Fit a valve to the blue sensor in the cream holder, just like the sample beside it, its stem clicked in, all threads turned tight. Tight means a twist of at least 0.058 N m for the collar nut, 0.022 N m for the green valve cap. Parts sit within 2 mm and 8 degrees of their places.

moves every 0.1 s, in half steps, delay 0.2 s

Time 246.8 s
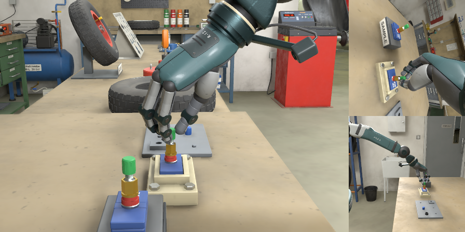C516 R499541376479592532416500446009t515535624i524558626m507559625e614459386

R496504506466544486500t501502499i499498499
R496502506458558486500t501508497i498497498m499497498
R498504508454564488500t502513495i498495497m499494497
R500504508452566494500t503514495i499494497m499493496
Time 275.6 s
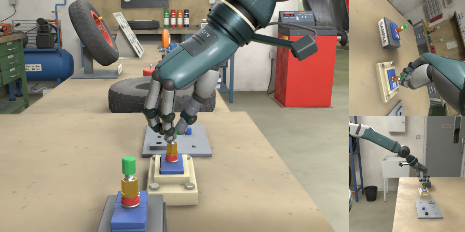C516 R499540376480593532415500447005t515536625i524555627m507556627e614459386

Rt501512496
Ri499495498
Ri499494498m500495497
hold
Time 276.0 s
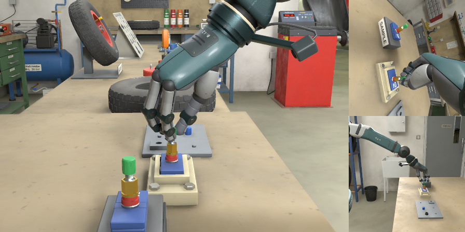C516 R499541376480593532415500447004t515537624i524556625m506556625e614459386

hold
hold
hold
R500498500
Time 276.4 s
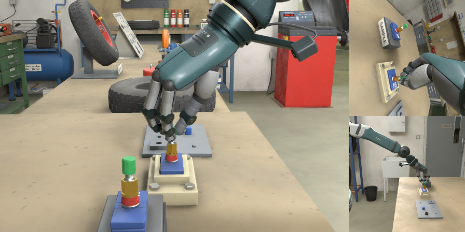C516 R499541376480593531415500447003t515537624i524555625m506556625e614459386

R500496500
R500494500
hold
hold
hold
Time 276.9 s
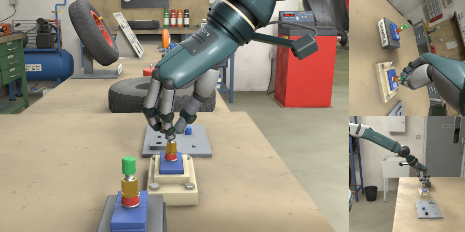C516 R499540376480593531415500447003t515537624i524555625m506556625e614459386

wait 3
R500502500
R500504500
R500506502
R500504502
hold
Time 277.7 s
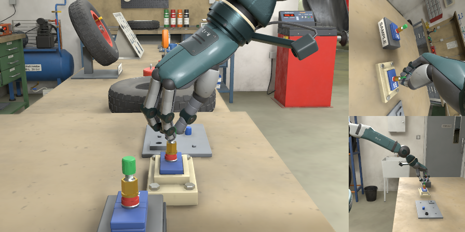C516 R499541376480593531415500447003t515537624i524555625m506556625e614459386

hold
Rt500505498i499497499m500498499
Rt501500500i500500501m500499500
Rt500498500i500502500m500502500
Rt500496500i500504500m500504500
R500502500t500490500i500514500m500511500
Rt500486500i500518499m500516500
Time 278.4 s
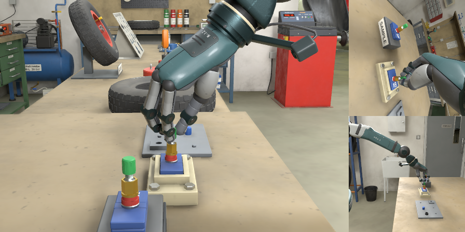C516 R499541376480593532415500447007t515535624i524557626m506558625e614459386

Rt500489500i500512499m500511500
Rt500494500i500504499m500505500
hold
hold
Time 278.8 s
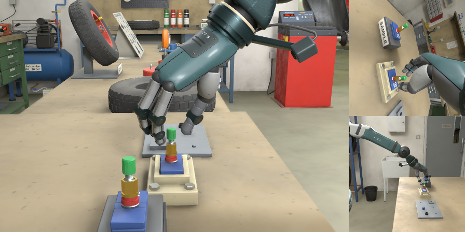C516 R499541376480593532415500447034t515523624i524573625m506572625e614459386

R500488500
R500468500
R506456502496504506500
R514458502488512514500
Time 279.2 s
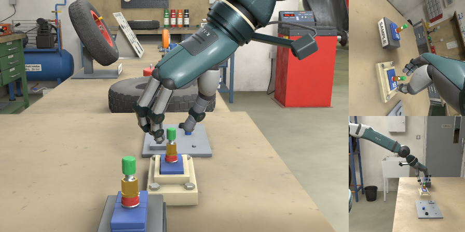C516 R499538376480593532415500447035t515522624i524572625m506572625e615459386

R522470504482516520500
R524482504480516522500
R524490506480516522500
R524492506480516522500
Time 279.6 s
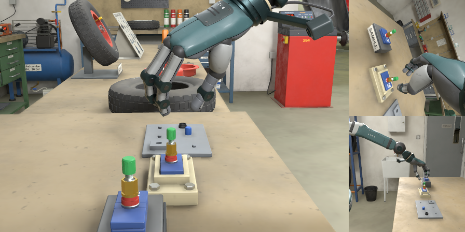C516 R502531376471593524411483457035t515522624i524572625m506572625e624456387

R524494506480514520500
R524494504480514520500
R522494504478514522500
R524494506478512522500
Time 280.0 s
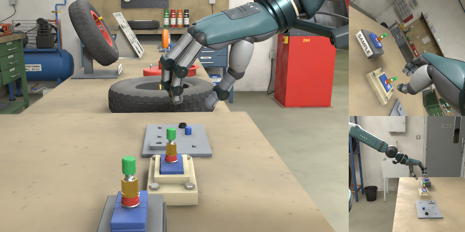C516 R507530377459590514411464470035t515522624i524572625m506572625e633455388

R524496506478512522500
R524496506478510522500
R522496504478508520500
R518496504482508518500
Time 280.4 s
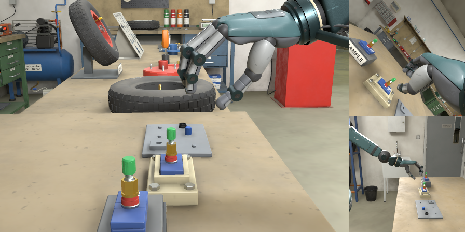C516 R511528378445584504417446485035t515522624i524572625m506572625e639454388

R514498504486506514500
R510498502490504510500
R506500500494502506500
hold
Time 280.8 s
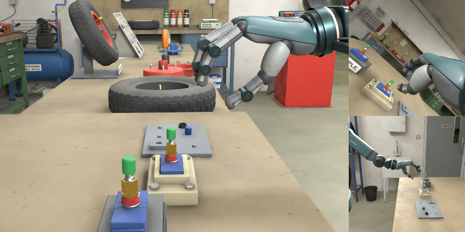C516 R514527378436577497423436495035t515522624i524572625m506572625e641454389

hold
hold
hold
hold
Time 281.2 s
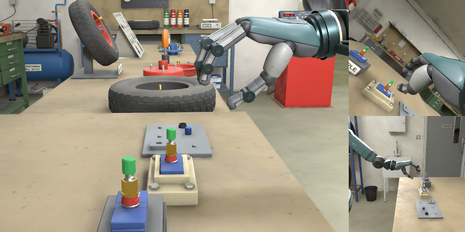C516 R514527378436576496424435496035t515522624i524572625m506572625e641454389

hold
hold
hold
hold
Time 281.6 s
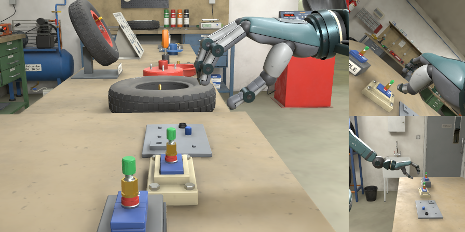C516 R514528378436576497424436496035t515522624i524572625m506572625e641454389

hold
hold
hold
hold
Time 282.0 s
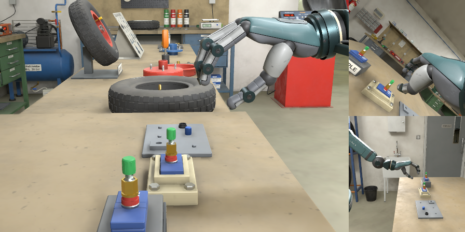C516 R514528378436576497424436496035t515522624i524572625m506572625e641454389

done
